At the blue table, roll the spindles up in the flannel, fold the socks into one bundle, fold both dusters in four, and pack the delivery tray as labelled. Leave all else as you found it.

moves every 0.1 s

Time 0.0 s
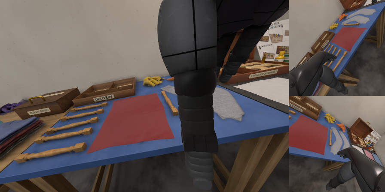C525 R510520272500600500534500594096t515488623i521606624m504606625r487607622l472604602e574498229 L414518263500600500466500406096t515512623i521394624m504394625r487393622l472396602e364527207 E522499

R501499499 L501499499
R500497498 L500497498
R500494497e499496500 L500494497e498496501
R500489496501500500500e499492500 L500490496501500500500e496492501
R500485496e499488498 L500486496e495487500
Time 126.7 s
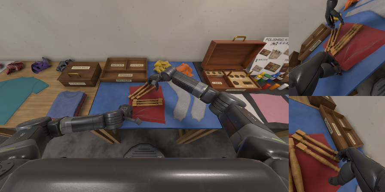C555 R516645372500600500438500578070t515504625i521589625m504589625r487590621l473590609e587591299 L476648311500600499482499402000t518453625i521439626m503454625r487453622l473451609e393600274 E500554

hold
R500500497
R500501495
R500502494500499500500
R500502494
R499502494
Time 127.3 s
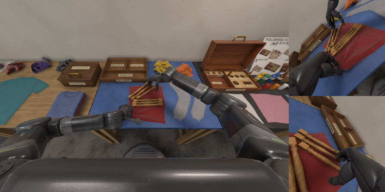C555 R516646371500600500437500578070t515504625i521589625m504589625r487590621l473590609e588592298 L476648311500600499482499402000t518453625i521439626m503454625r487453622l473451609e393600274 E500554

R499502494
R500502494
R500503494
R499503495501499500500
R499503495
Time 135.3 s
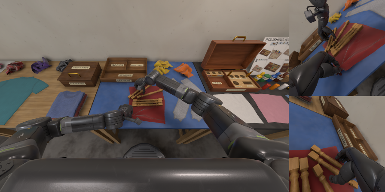C555 R491651368500600500427500569058t515510625i521583626m504583625r488584622l472586609e569595302 L476648311500600499482499402000t518453625i521439626m503454625r487453622l473451609e393600274 E500554

R500503499
R500500499
hold
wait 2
Rt500503500i500498500m500497500r500497500l500497500
Rt500508500i500492500m500492500r500492500l500491500
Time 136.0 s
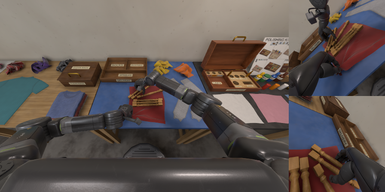C555 R491652368500600500427500569056t515511625i521582626m504582625r488582622l472584609e569596302 L476648311500600499482499402000t518453625i521439626m503454625r487453622l473451609e393600274 E500554

Rt500512500i500488500m500488500r500488500l500488500
Rt500511500i500488500m500488500r500488500l500488500
Rt500510500i500494500m500495500r500494500l500495500
Rt500499500i499498500m500498500r500495500l500496500
Rt500504499i499497499m500500499r500495500l500496500
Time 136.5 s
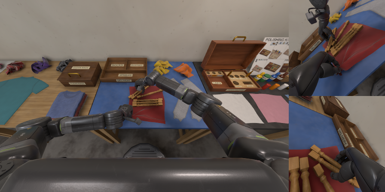C555 R491652368500600500427500569037t515519625i521572626m504571626r487570622l472571609e569596302 L476648311500600499482499402000t518453625i521439626m503454625r487453622l473451609e393600274 E500554

Rt501509497i499494498m500498499r500498499
Rt501515497i500493498m500497499r500498499
Rt501514497r500498499
Ri500492499m500497500r500499500l500499500
hold
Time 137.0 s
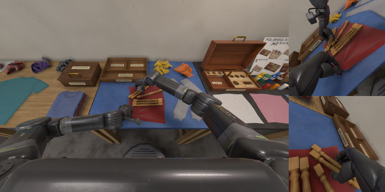C555 R491653368500600500427500569035t516521624i521571626m504571625r487570622l472568609e569596302 L476648311500600499482499402000t518453625i521439626m503454625r487453622l473451609e393600274 E500554

hold
Rt500513498m500496499r500498499
hold
hold
Ri500492498
Rt499513497r501499500
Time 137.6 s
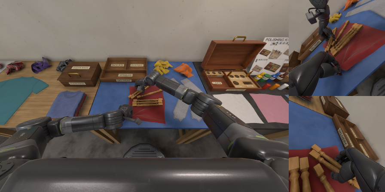C555 R491652368500600500427500569035t515521624i521571626m504570625r487569621l472567609e569596302 L476648311500600499482499402000t518453625i521439626m503454625r487453622l473451609e393600274 E500554

hold
hold
Rr500499500
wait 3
Rt500513498
hold
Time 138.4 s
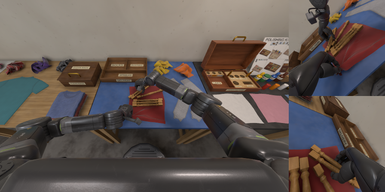C555 R491653368500600500427500569035t515521624i521570626m504570625r488570622l472567609e569596302 L476648311500600499482499402000t518453625i521439626m503454625r487453622l473451609e393600274 E500554

hold
hold
hold
Rt501513497
hold
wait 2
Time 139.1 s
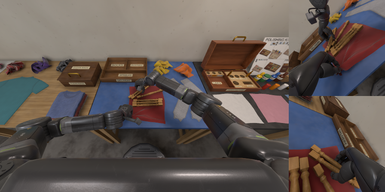C555 R491653368500600500427500569035t515521624i521570626m504570625r488570622l472567609e569596302 L476648311500600499482499402000t518453625i521439626m503454625r487453622l473451609e393600274 E500554

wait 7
Rm501496499
hold
hold
Rm500496498
hold
hold
hold
Ri500493499
hold
hold
Rt500513498
hold
hold
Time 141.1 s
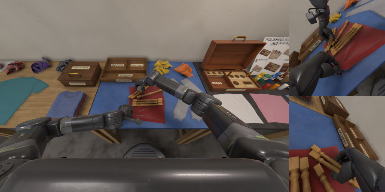C555 R491653368500600500427500569035t515521624i521571626m504570625r488570622l472567609e569596302 L476648311500600499482499402000t518453625i521439626m503454625r487453622l473451609e393600274 E500554

hold
hold
hold
hold
hold
hold
hold
Rt501513498
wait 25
Rt500513497
hold
hold
hold
hold
hold
hold
hold
hold
hold
hold
hold
hold
hold
hold
hold
hold
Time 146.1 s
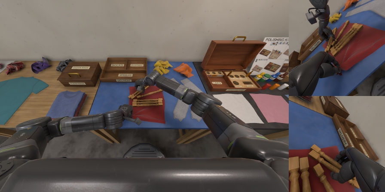C555 R491653368500600500427500569035t515521624i521571626m504570625r488570622l472567609e569596302 L476648311500600499482499402000t518453625i521439626m503454625r487453622l473451609e393600274 E500554

R501496499500501500500
R502492498
R504488498500501500500
R505487499500502500500
R508488500500504500500
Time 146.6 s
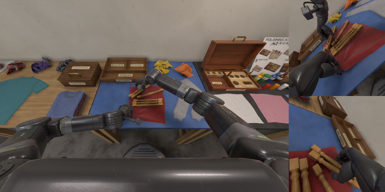C555 R493648368500600500429500571035t515521624i521571626m504570625r488570622l472567609e570595302 L476648311500600499482499402000t518453625i521439626m503454625r487453622l473451609e393600274 E500554

R510491501500506500500
R511495501500508500500e507497500
R510497501500509500500
R511498502500510500500
R512499502500510500500
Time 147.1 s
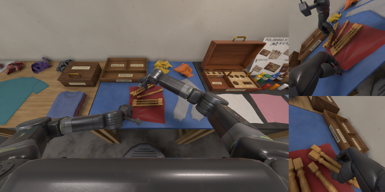C555 R498647369500600500440500580035t515521624i521571626m504570625r488570622l472567609e574595301 L476648311500600499482499402000t518453625i521439626m503454625r487453622l473451609e393600274 E500554

R513498502500510500500
R513499502500510500500t500512498
R511499502500510500500
R510500502500509500500
R510501502500508499500
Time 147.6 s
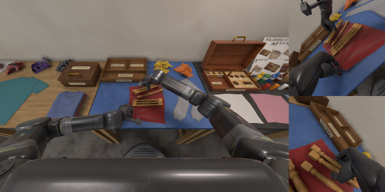C555 R504647371500600500456500590035t515521624i521570626m504570625r488570622l472567609e576596300 L476648311500600499482499402000t518453625i521439626m503454625r487453622l473451609e393600274 E500554

R509503502500507499500
R507506501500505500500
R505510500
R502510499
R500507499
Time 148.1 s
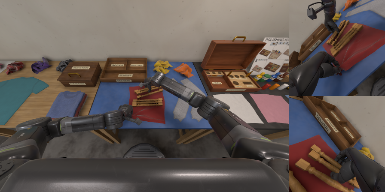C555 R507652372500600500462500593035t515520624i521570626m504570625r488570622l472567609e576598298 L476648311500600499482499402000t518453625i521439626m503454625r487453622l473451609e393600274 E500554

R500503499
hold
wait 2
Rt501513498m499496499
hold
Rm500496499
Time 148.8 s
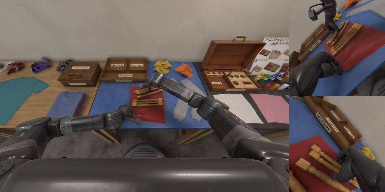C555 R507653372500600500462500593035t515521624i521571626m503570625r488570622l472567609e576598298 L476648311500600499482499402000t518453625i521439626m503454625r487453622l473451609e393600274 E500554

hold
Rt500508499i500495499m500497499
Rt500502500i500499500m500499500r500499500
Rt500499500i500501500m500501500r500501500l500501500
Rt500499500i500502500m500502500r500502500l500502500
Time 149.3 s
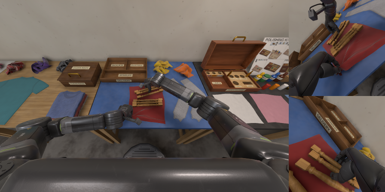C555 R507653372500600500462500593038t515519625i521572626m504571625r488570622l472568609e576598298 L476648311500600499482499402000t518453625i521439626m503454625r487453622l473451609e393600274 E500554

Rt500498500i500502500m500503500r500503500l500503500
Rt500498500i500503500m500503500r500503500l500503500
Rt500494500i500508500m500507500r500508500l500509500
Rt500490499i500512499m500511500r500512500l500517500
Rt500486499i500515499m500516500r500514500l500519499
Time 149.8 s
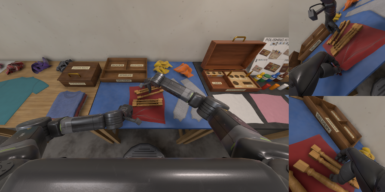C555 R507653372500600500462500593055t515512624i522582626m503581625r488581622l472582610e576598298 L476648311500600499482499402000t518453625i521439626m503454625r487453622l473451609e393600274 E500554

Rt500483499i500516499m500518500r500516500l501518497
Rt500485500i499512500m500515500r500515500l501513496
Ri499509500r500511500l500508497
hold
Rm501501500
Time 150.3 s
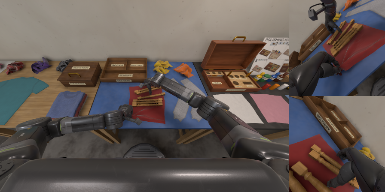C555 R507653372500600500462500593089t515495624i521599625m504599625r487599622l472599605e576598298 L476648311500600499482499402000t518453625i521439626m503454625r487453622l473451609e393600274 E500554

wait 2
R500498499
R500495499
R500491499
R501487498500499500500
R502485496
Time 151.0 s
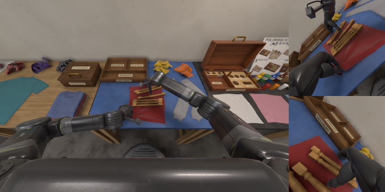C555 R507650372500600500462500592089t515495624i521599625m504599625r487599622l472599605e577598298 L476648311500600499482499402000t518453625i521439626m503454625r487453622l473451609e393600274 E500554

R503488493
R505493489
R505500488
R504505490
R503508494
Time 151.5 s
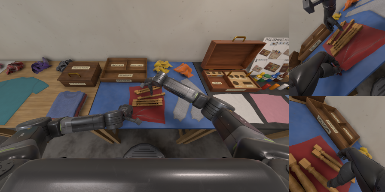C555 R508648367500600500461500592089t515495624i521599625m504599625r487599622l472599605e581598297 L476648311500600499482499402000t518453625i521439626m503454625r487453622l473451609e393601274 E500554

R501506498
R500503500
Rt500501500
hold
Rt500502501
Rt500503501
hold
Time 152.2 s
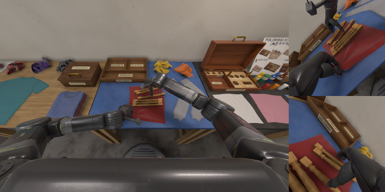C555 R509649367500600499461501592090t515494624i521599625m504599625r487599622l472599605e581599296 L476648311500600499482499402000t518453625i521439626m503454625r487453622l473451609e393601274 E500554

R501501499
hold
R501501499t501498500i500502500m500504500r500504500l500503498
R501499499501501500500t501494499i500504500m500508500r500507500l500506497
R501497499502501501500t501493498r500507499e504498500
R501495498503502501500t501494498i500504499
R501493496504502501500t500498499
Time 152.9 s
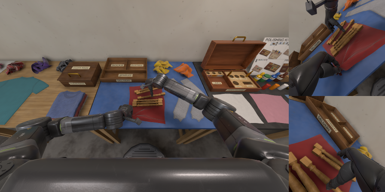C555 R509648367500600501463499593096t515488623i521604625m504606625r487606621l472603603e582598296 L476648311500600499482499402000t518453625i521439626m503454625r487453622l473451609e393600274 E500554

R501494495505502502500r500501500
R502496495506502503500
R502498495507501503500
R501497495507501502500
R502498495505501502500
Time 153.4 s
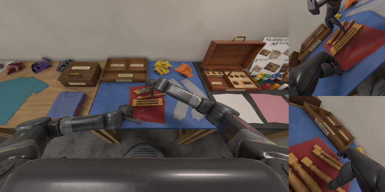C555 R509647365496599511466488593096t515488623i521603625m504606625r487607621l472604603e586601292 L476648311500600499482499402000t518453625i521439626m503454625r487453622l473451609e393600274 E500554

R501498497504501502500
hold
R500499499
hold
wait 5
R500500499
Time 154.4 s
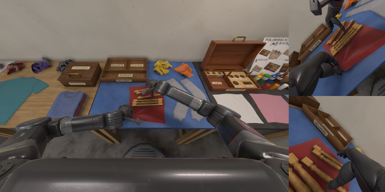C555 R509646364494599516467483593096t515488623i521604625m504606625r487607621l472604603e587603290 L476648311500600499482499402000t518453625i521439626m503454625r487453622l473451609e393600274 E500554

R500502499
R500505499499500499500
R500505499
R500505499
R500505499
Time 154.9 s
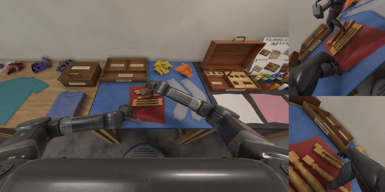C555 R509649364495599515467484593096t515488623i521604625m504606625r487607621l472604603e586603290 L476648311500600499482499402000t518453625i521439626m503454625r487453622l473451609e393600274 E500554

R500505500
hold
R501500499
hold
hold
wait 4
